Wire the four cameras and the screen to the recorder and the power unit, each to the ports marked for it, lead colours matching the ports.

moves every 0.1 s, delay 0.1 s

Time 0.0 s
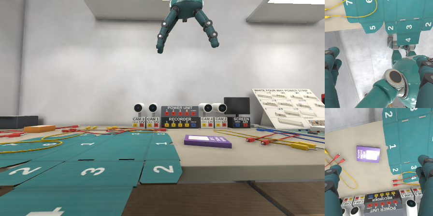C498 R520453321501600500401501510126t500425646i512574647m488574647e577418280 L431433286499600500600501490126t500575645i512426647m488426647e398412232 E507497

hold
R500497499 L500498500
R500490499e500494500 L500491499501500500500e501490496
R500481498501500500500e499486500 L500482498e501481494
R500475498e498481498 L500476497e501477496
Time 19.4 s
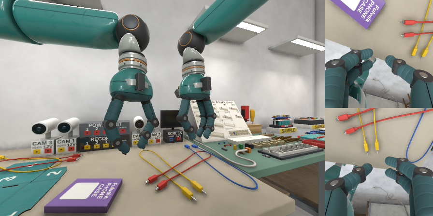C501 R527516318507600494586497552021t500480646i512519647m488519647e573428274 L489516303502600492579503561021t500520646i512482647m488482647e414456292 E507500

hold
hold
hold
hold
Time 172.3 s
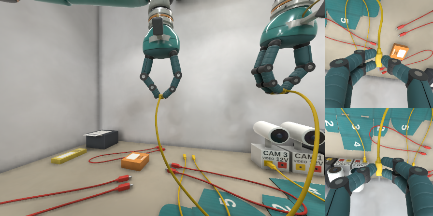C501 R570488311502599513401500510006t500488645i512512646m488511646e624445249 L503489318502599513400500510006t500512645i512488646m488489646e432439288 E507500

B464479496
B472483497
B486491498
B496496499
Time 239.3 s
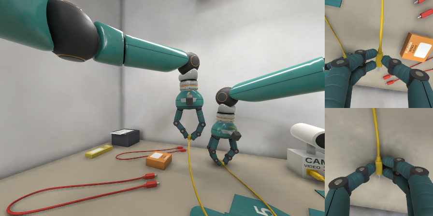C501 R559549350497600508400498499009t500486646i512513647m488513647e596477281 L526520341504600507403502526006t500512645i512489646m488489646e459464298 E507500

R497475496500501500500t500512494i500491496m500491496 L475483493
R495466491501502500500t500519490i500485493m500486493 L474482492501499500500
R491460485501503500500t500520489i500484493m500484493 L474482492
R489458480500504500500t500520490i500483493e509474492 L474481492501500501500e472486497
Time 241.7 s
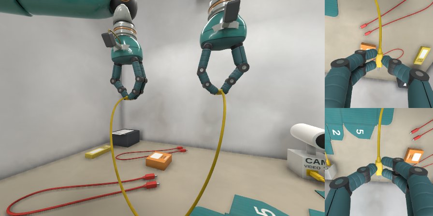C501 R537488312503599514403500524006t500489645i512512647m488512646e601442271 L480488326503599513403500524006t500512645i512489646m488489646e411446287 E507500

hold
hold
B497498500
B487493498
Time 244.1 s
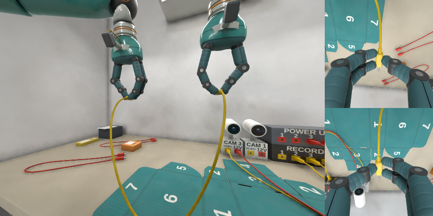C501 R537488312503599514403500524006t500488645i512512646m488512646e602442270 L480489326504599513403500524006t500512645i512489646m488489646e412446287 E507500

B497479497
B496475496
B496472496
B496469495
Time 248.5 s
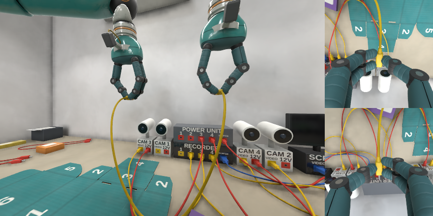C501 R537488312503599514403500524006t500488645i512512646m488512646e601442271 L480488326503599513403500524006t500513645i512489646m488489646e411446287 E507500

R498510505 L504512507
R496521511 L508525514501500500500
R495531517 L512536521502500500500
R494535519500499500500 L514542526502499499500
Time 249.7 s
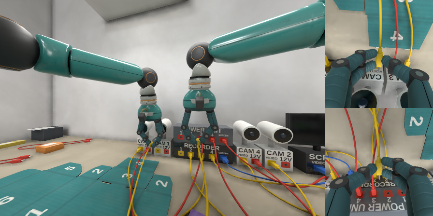C501 R530527332503599514403500523006t500488645i512512646m488512646e589464283 L494536354504598519403500524006t500513645i512489646m488489646e432473299 E507500

R497516508 L504520510501499499500
R498510505 L502515506
R499505503t500520490i500484493 L501507503
hold
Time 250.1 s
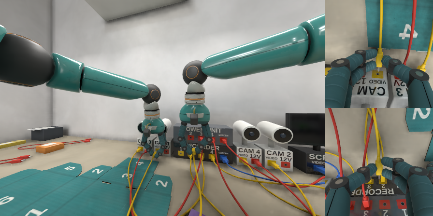C501 R529534336503599515402500522006t500488645i512512646m488512646e587467284 L496544358505598520403500523006t500513645i512489646m488489646e435477300 E507500

hold
hold
hold
L501500502
L501499504500501500500
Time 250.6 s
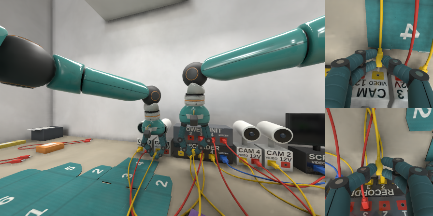C501 R529534336503599515402500522006t500489645i512512646m488512646e587467284 L496544358505598520403500523006t500513645i512489646m488489646e435477300 E507500

L502499505
L502499506
L502500505
L502499505
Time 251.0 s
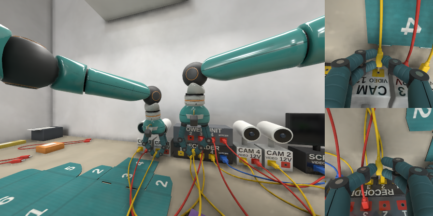C501 R529534336503599515402500522006t500489645i512512646m488512646e587467284 L496544360505598520403500524006t500513645i512489646m488489646e437478300 E507500

L502498505
L501497505
L502497506501500500500
R500500500 L502497507
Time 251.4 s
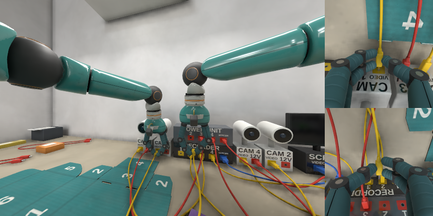C501 R529534336503599515402500522006t500489645i512512646m488512646e587467284 L497543362505598520403500523006t500513645i512490646m488489646e439478300 E507500

L502497506
hold
L500500500500500500500
hold
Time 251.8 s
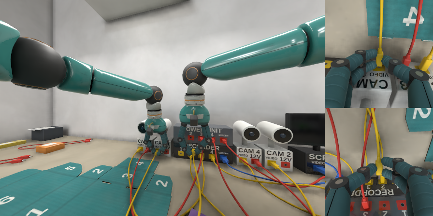C501 R529534336503599515402500522006t500489645i512512646m488512646e587467284 L497543363505598520403500523006t500513645i512490646m488489646e441478300 E507500

hold
hold
Li500516493m500515493
hold
L500499500501500500500t500485493i500512495m500512494
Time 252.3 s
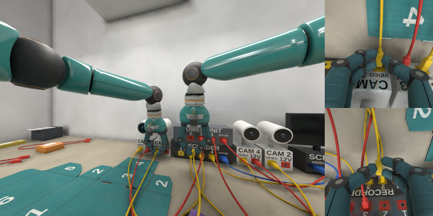C501 R529534336503599515402500522006t500489645i512512646m488512646e587467284 L497543363505598520403500523006t500513645i512490646m488489646e440478300 E507500

Lt500495498i500504498m500504498
Lt500501500i500499500m500499500
L500499500501500500500t500502500i500498500m500498500
Lt500503500i500497500m500497500
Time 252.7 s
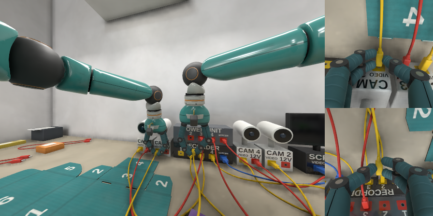C501 R529534336503599515402500522006t500489645i512512646m488512646e587467284 L497543363505598521403500523010t500515645i512488646m488488647e440478300 E507500

L499501499501501500500t500503500i500496500m500496500
L498502498501501500500t500503500i500497500m500497500
L497502497502501499500t500501500i500497500m500497500
L498501497503501499500t500501500i500498500m500498500
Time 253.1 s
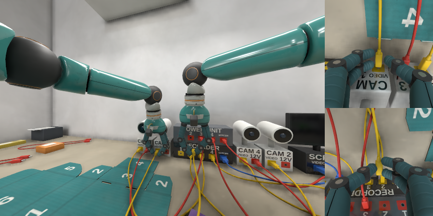C501 R529534336503599515402500522006t500489645i512512646m488512646e587467284 L496543362506597523403500525017t500518645i512484646m488484647e437478300 E507500

L498501499i500498500
Lm500499500
hold
hold
L500501499t500496500i500504500m500505500
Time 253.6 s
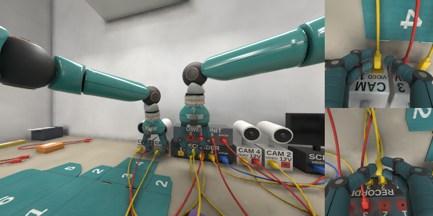C501 R529534336503599515402500522006t500489645i512512646m488512646e587467284 L496544362506597525403500525019t500518645i512482646m488483647e436478300 E507500

L500502499499499500500
L500501499t500495500i500504500m500505500
Lt500495500i500505500m500501500
L500499500499501500500t500495500
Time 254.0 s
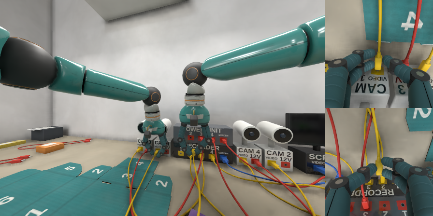C501 R529534336503599515402500522006t500489645i512512646m488512646e587467284 L496544362506597524403500524011t500514645i512486646m488486647e436478300 E507500

L500498501498501500500t500501500i500505500
L501498503t500499500i500501500m500503499
L501499505499500501500t500488494i500509496m500511495
L502500507t500476487i500516491m500519491
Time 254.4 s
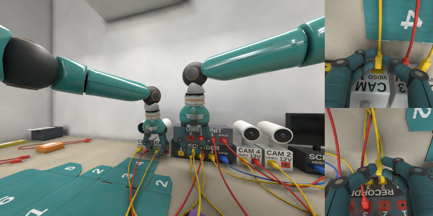C501 R529534336503599515402500522006t500489645i512512646m488512646e587467284 L496544362506598521403500525008t500513646i512489647m488487647e438478300 E507500

L502500510t500469481i500523487m500524488
L502499512t500471482m500523489
L502499513t500472483i500524488
Li500523489
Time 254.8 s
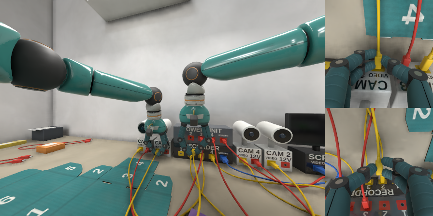C501 R529534336503599515402500522006t500489645i512512646m488512646e587467285 L497544364505598521403500525005t500511644i512489646m488488646e441479301 E507500

hold
L501499506
L500499503
L499499501
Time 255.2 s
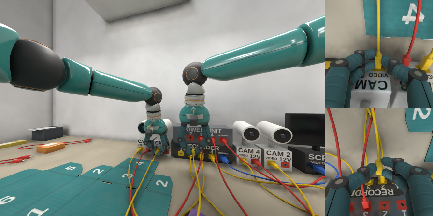C501 R529534336503599515402500522006t500489645i512512646m488512646e587467285 L497544364505598521403500525005t500511644i512489646m488488646e440479300 E507500

L499499499
hold
hold
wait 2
L499499499
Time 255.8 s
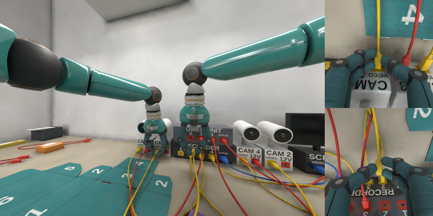C501 R529534336503599515402500522006t500489645i512512646m488512646e587467284 L496544363505598521403500525005t500510644i512489646m488488646e439479300 E507500

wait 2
L499499498t500485493i500512495m500513495
L498498497t500501500i500501500m500501500
L497493495t500502500i500499500m500499500
L497488492t500502500i500497500m500498500
L495481489t500503500i500496500m500497499
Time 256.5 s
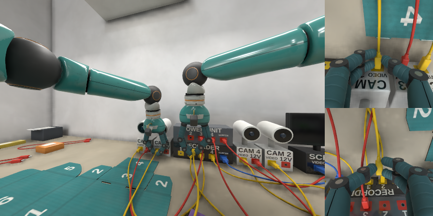C501 R529534336503599515402500522006t500489645i512512646m488512646e587467284 L496542362505598521403500525008t500512645i512488646m488486647e437477300 E507500

R499499501 L493476485499500500500t500505500i500495500
R495491505 L489470481497500500500t500505500i500496500m500497500e481479497
R489484509 L485468478495500501500t500504500m500498500
R482486517 L481467476494500502500t500503501i500498501
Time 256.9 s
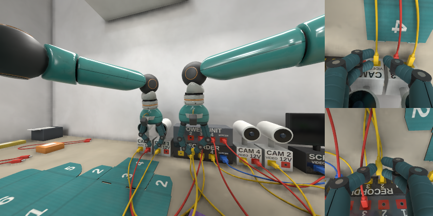C501 R527532338503599515402500522006t500489645i512512646m488512646e584466285 L492530355505598519403500525017t500517645i512483646m488483646e428469298 E507500

R480496524 L480471475494500502500
R485514523 L481476479494500501500m500499500
R492530518 L484482483495500501500
R498533512 L490489488496500502500
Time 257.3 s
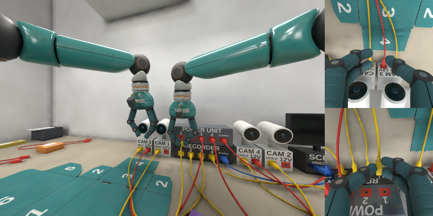C501 R520532346503599514402500522006t500489645i512512646m488512646e574468287 L485520345503599512403500525021t500519646i512482647m488482646e421464296 E507500

R500527509 L494491493497500501500
R501519505 L497495497
R501512503
R501506501
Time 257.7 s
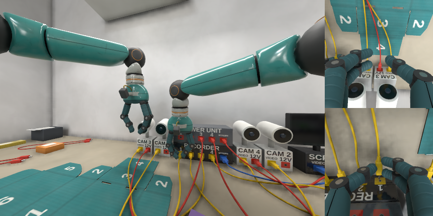C501 R520545350503599514402500522006t500489645i512512646m488512646e569476288 L481516341502600508403500525021t500519646i512482647m488482646e418462295 E507500

R500502500 L500501500
hold
hold
hold
hold
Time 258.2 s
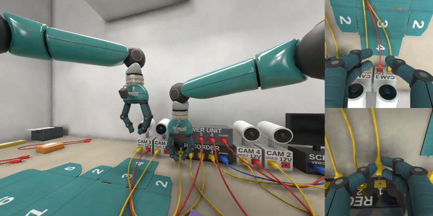C501 R520546350503599515402500522006t500489645i512512646m488512646e569477288 L481516341502600507403500525021t500519646i512482647m488482646e418462295 E507500

hold
L501500501
hold
L500500500
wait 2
R500500501
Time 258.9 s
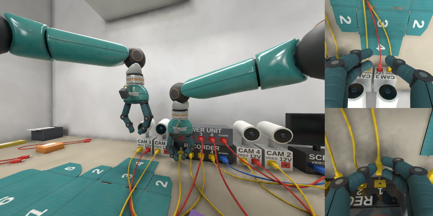C501 R520545350503599515402500522006t500489645i512512646m488512646e569477288 L481516341502600508403500525021t500519646i512482647m488482646e418462295 E507500

R501500504
R501501505
R500501506
R500501505
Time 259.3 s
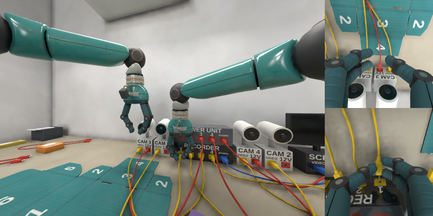C501 R520546352503599515402500522006t500489645i512512646m488512646e568477288 L481516341502600508403500525021t500519646i512482647m488482646e418462295 E507500

R501501505
R502500505
R502500506
R501499506
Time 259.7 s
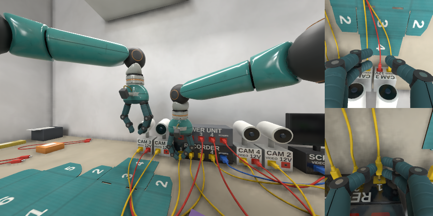C501 R521546354503599515402500522006t500489645i512512646m488512646e566478288 L481516341502600508403500525021t500519646i512482647m488482646e418462295 E507500

R501499506
R502499507
R503499508
R500501500500500500500
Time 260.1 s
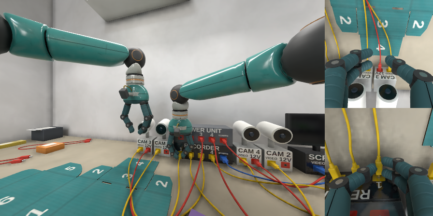C501 R521546356503599514402500522006t500489645i512512646m488511646e564478289 L481516341502600508403500525021t500519646i512482647m488482646e418462295 E507500

hold
hold
hold
R500500499
hold
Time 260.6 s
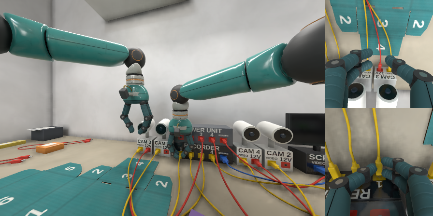C501 R521546355503599514402500522006t500489645i512512646m488511646e564478288 L481516341502600507403500525021t500519646i512482647m488482646e418462295 E507500

Rt500515493i500488495m500488495
Rt500505498i500496499m500496499
R500500499501501500500t500499500i500501500m500501500
Rt500498500i500502500m500502500
R500500499501500500500t500497500i500503500m500503500
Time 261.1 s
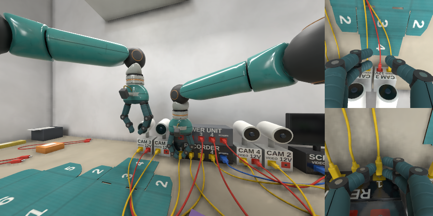C501 R521546355503599515403500523010t500486645i512514647m488513647e565478288 L481516341502600507403500525021t500519646i512482647m488482646e418462295 E507500

R500501498502501499500t500497500i500504500m500504500
R501502498504502498500t500497500
R501502497506502498500
R501502497506502499500t500498500
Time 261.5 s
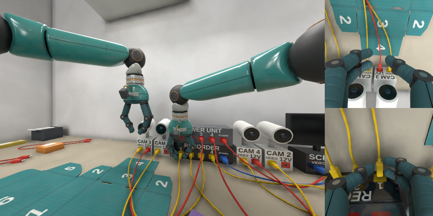C501 R521547354506598521403500525017t500483645i512517647m488517647e568478288 L481516341502600507403500525021t500519646i512482647m488482646e418462295 E507500

hold
hold
R500500500t500499500
hold
Rt500504501i500495500m500495500
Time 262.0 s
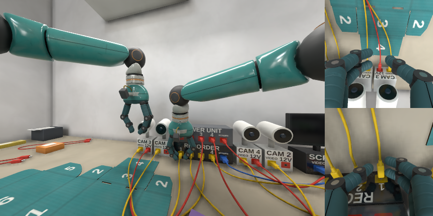C501 R521547354506597524403500525018t500482645i512518647m488517647e570478288 L481516341502600508403500525021t500519646i512482647m488482646e418462295 E507500

R500501500501500499500i500494500
R500501501t500505500m500495500
Rt500506500i500494500m500500499
Rt500506500i500494500
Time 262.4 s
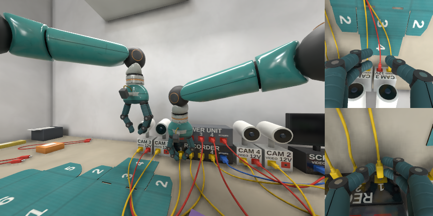C501 R521547354507597524403500525009t500487646i512512647m488514647e570478288 L481516341502600508403500525021t500519646i512482647m488482646e418462295 E507500

R501499501499499500500t500501499i500498499m500497499
R501498501498499501500t500511494i500490495m500488496
R501498503498500501500t500522487i500481490m500479492
R502499505t500530481i500476487m500475488
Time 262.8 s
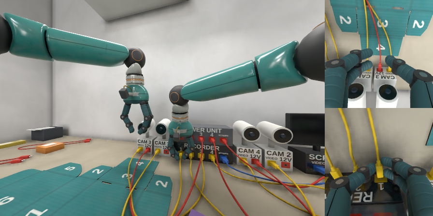C501 R521547354506597522403500524006t500489645i512510646m488513646e569478288 L481516341502600508403500525021t500519646i512482647m488482646e418462295 E507500

R503500508t500529482
R505500512t500528483
R506499514
R507499515
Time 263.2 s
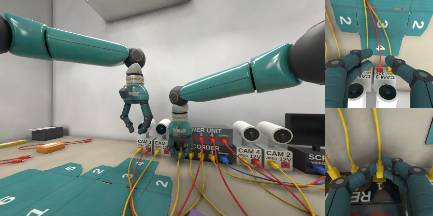C501 R521547357505598521403500524004t500490644i512510646m488512646e566479289 L481516341502600508403500525021t500519646i512482647m488482646e419462295 E507500

hold
hold
R504499508
R504499504
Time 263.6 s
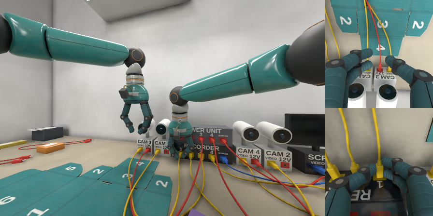C501 R521547357505598521403500524004t500490644i512510646m488512646e566479289 L481516341502600508403500525021t500519646i512482647m488482646e418462295 E507500

R503499502
R502499500
hold
hold
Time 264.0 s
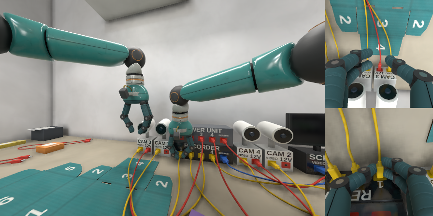C501 R521547356505597522403500524004t500490644i512510646m488513646e568478288 L481516341502600508403500525021t500519646i512482647m488482646e418462295 E507500

Rt500527484 L500500501500506500500
R501499499t500519489i500484492m500483492 L500500502500512500500
R500494497t500503498i500498498m500496498 L500500503500516499500
R499488493500502500500t500492501i500507500m500505500 L500500504500520499500
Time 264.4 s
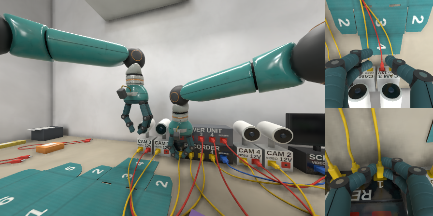C501 R521546355506597522403500524005t500490644i512511646m488514647e568478288 L481516342504600507408501540021t500519646i512482647m488482646e418463295 E507500

R497478488499507500500t500490501i500508500m500505500 L499499504500521499500
R495471484499512501500t500489502i500508501m500504500e503480500 L500499504499522500500
R494472483498520502500t500495501i500504501m500503500e500480500 L500501504499522500500
R494472484497527502500m500501500 L500501505500521499500
